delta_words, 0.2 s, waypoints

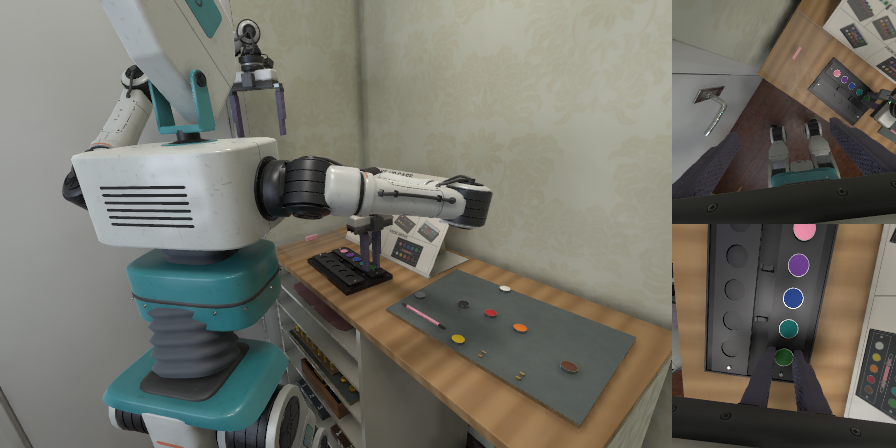R 76 438 859, 0 100 0, 87 0 50, 25. L -227 44 997, 0 100 0, 97 0 -25, 128. Base. Camera 480, -2 33 94, 100 7 0

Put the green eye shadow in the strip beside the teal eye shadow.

R down 4 tipaway 0 close 9 B500500500
